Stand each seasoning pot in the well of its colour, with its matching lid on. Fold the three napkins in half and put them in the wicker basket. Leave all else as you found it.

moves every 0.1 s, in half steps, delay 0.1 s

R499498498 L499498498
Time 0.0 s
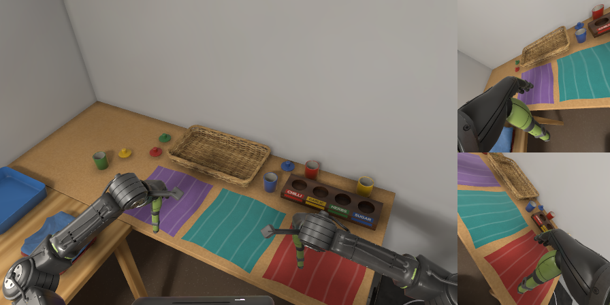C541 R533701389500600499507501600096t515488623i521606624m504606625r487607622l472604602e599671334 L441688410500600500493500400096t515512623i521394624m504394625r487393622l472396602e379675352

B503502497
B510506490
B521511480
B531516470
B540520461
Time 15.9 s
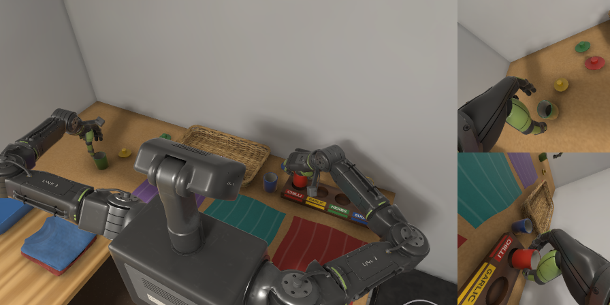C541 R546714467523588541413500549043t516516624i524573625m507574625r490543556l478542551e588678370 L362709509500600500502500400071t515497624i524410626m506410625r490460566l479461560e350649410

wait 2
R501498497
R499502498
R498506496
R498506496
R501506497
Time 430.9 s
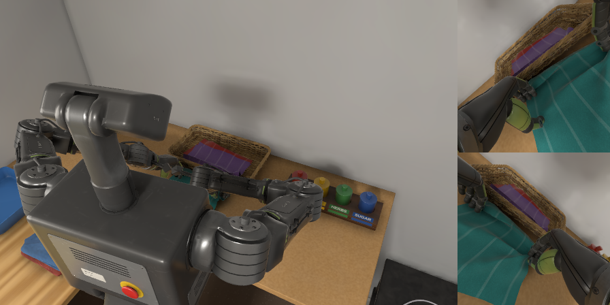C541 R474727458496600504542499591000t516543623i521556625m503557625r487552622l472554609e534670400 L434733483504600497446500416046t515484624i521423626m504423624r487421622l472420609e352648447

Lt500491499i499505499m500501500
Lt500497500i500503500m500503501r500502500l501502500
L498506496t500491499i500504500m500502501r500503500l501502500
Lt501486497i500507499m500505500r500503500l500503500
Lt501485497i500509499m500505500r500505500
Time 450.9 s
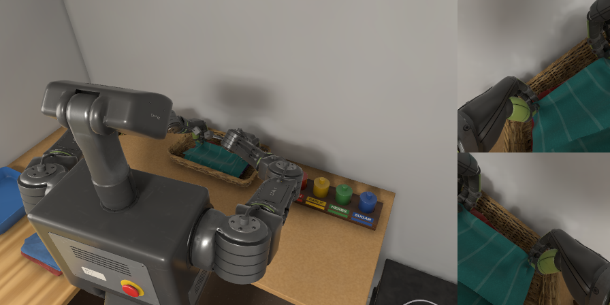C541 R500726507503599515541485590000t516544622i521556625m504554625r487551622l472553609e522662410 L460726530513599510447516417000t516456622i521442624m504447624r487447622l472446609e388652457

R510504515 L509504513
R508500507 L507500505502500499500
R503498501502500499500 L503498501
hold
hold
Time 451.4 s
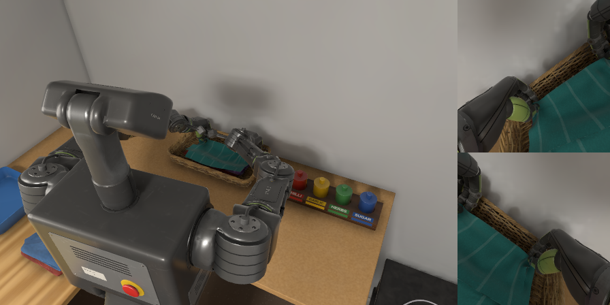C541 R503728512503598517541483590000t516544623i521556625m504554625r487551622l472553609e517663411 L462728534514598512447517417000t516456622i521442624m504447624r487447622l472446609e395655456

hold
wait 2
L501496493
L500496491
hold
hold
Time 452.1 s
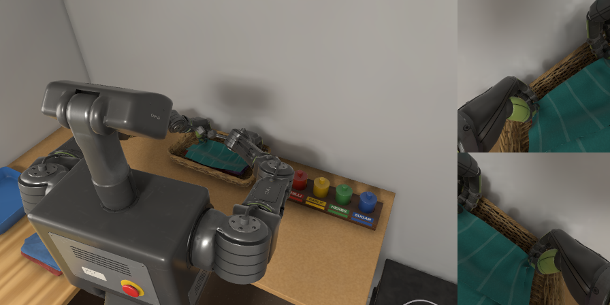C541 R502728512503598517541483590000t516544623i521556625m504554625r487551622l472553609e517663411 L462728534514598512447517417000t516456622i521442624m504447624r487447622l472446609e394654456

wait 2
R500492496 L501494493
R498488492 L500490491
R496482488 L496482488
R497476486 L493474483501500502500
R495470482500502500500 L492468481e475474504
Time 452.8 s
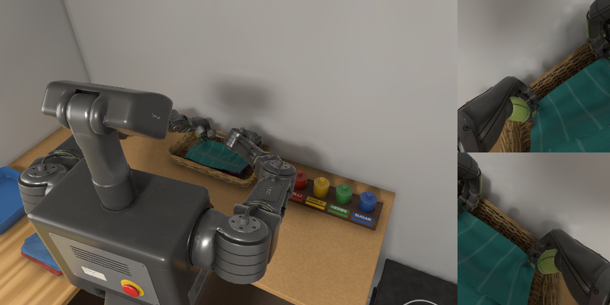C541 R502727511503598517541483590000t516544623i521556625m504554625r487551622l472553609e519663411 L462727533514598512447517417000t516456622i521442624m504447624r487447622l472446609e392653457

R493468479 L491468480e475474504
R491468478498500501500 L492468477
R491468478 L491468475498500501500
R491468478498500501500e516484500 L490466476
R491470478498500501500e514482501 L490468476498500501500
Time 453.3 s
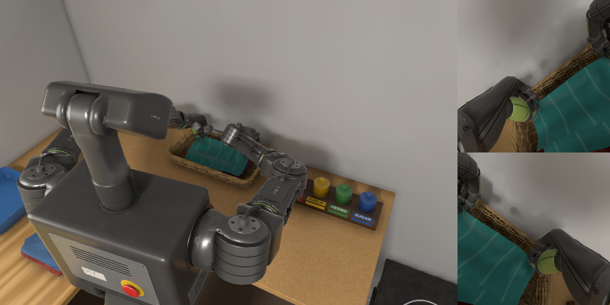C541 R500718506503599517541483589000t516544623i521556625m504554625r487551622l472553609e526660409 L459718529513598512447517417000t516456622i521442624m504447624r487447622l472446609e384647458

R490470476 L491468478496500502500
R491470478498500501500 L491468478
R491470478496500502500 L492468477
R491468478 L492468477498500501500
R491466480 L491468478
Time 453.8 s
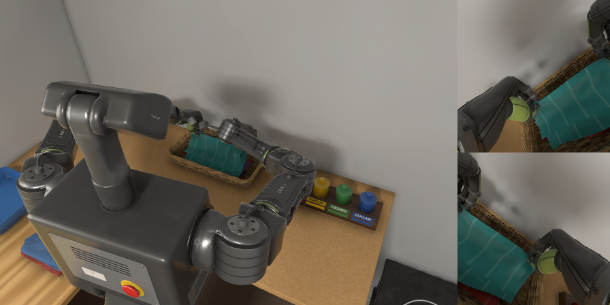C541 R497711501502599515542485590000t516544622i521556625m504554625r487551622l472553609e530656409 L456710523512599511447515417000t516456622i521442624m504447624r487447622l472446609e376642457

R492466481 L492466481
R494466485498500501500 L493466483
R495466487 L496464484e490474498
R495464487 L495462487e490476498
R496462488 L496462488e493480499
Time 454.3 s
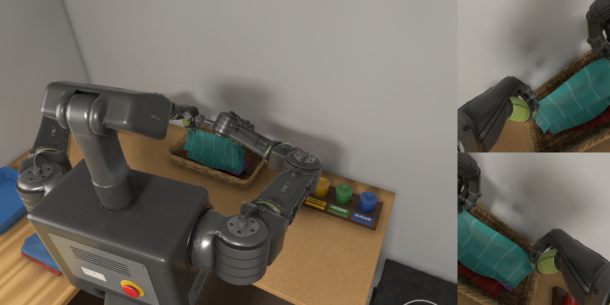C541 R494702497502599514541487590000t516544622i521556625m504554625r487551622l472553609e533653408 L454702519511599510447514417000t516456622i521442624m504447624r487447622l472446609e371636456

R499464494502500499500 L498464492
R503462501504500498500 L504462503502502499500
R510470510505500497500 L510470510505502497500
R515476519507500496500e495484507 L515474519507500496500
R516482526507500496500 L515482524507500496500
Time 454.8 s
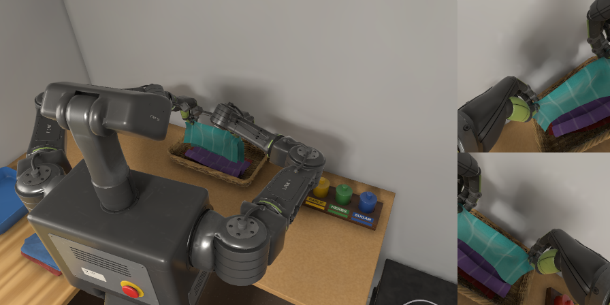C541 R494693496503599516541484590000t516544622i521556625m504554625r487551622l472553609e534649409 L454693519512599511446516417000t516456622i521442624m504447624r487447622l472446609e369632456

R516486526507500496500 L517488527507500496500
R516494526507500496500 L517496527507500496500
R517500527507500496500 L518500525509500495500
R517506523507500496500 L516504521508500498500
R514506518507500496500 L512506518505500497500
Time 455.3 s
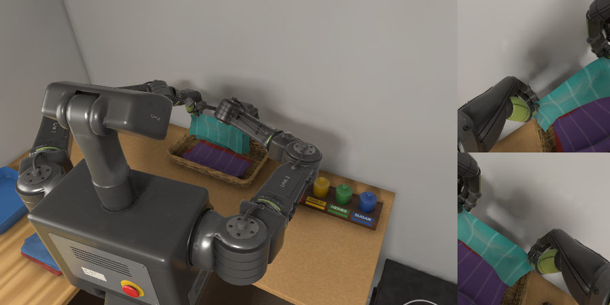C541 R499690505507597522541478589000t516544623i521556625m504554625r487551622l472553609e532647410 L458691527516597517447523418000t516456622i521442624m504447624r487447622l472446609e374634457

R509502513506500499500 L509502513505498497500
R506500506 L506500508
R503498501502500499500
hold
hold
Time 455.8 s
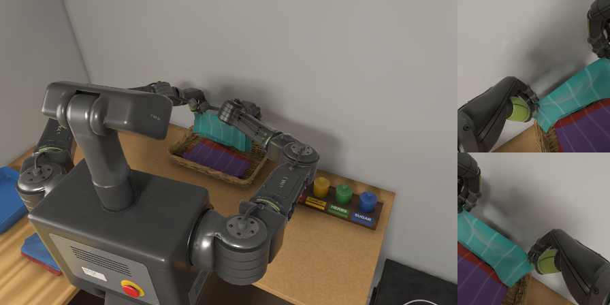C541 R501692509508596526540473587000t516544623i521556625m504554625r487551622l472553609e531649411 L461692532517596521448527419000t516456622i521442624m504447624r487447622l472446609e378636458

hold
hold
hold
L501498497
hold
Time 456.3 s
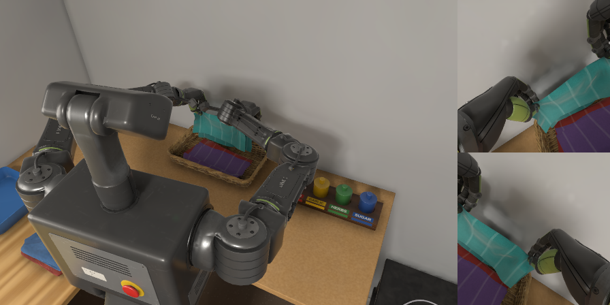C541 R501692509509596526540473587000t516544623i521556625m504554625r487551622l472553609e531649411 L461692532517596521448527419000t516456622i521442624m504447624r487447622l472446609e378636458

hold
hold
hold
hold
hold
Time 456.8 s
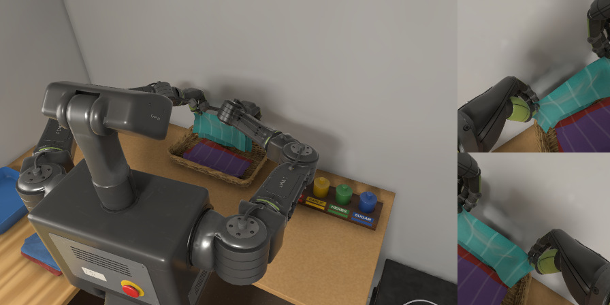C541 R501692509509596526540473587000t516544623i521556625m504554625r487551622l472553609e531649411 L461692532517596521448527419000t516456622i521442624m504447624r487447622l472446609e378636458

hold
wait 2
R500498496 L500496496
R498498492498500501500 L497496490
R496498484496500502500 L493496483496500502500
R492496477496500505500 L491496478495500503500
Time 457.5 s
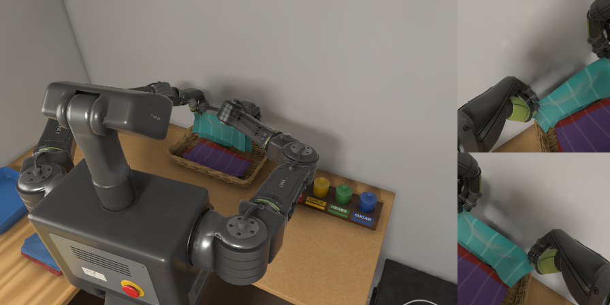C541 R501692509509596525540473588000t516544623i521556625m504554625r487551622l472553609e531649411 L460692531517596521448527419000t516456622i521442624m504447624r487447622l472446609e377636458

R489496474496500505500 L490496473495502503500
R488496473493500504500 L488496473493502504500
R487496471493500504500e504492500 L487494471493500504500e490484498
R487496471493500504500 L487494471493500504500
R488496473493500504500 L487496471493500504500
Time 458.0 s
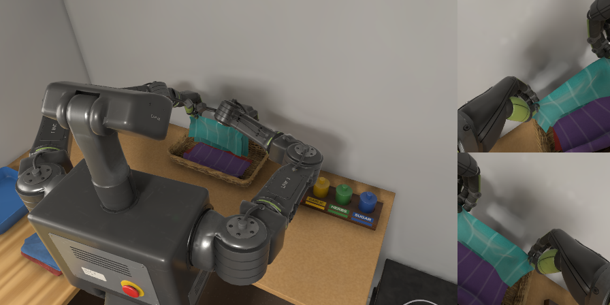C541 R497692502505598520541479589000t516544623i521556625m504554625r487551622l472553609e533648409 L457692525515598515447521418000t516456622i521442624m504447624r487447622l472446609e373633457

R487498471491500505500 L487498471491500505500
R487502471493500504500 L489500470491500505500
R488504473493500504500 L489502472494502506500
R488506473493500504500 L488506473493500504500
R488508473493500504500 L488508473493500504500
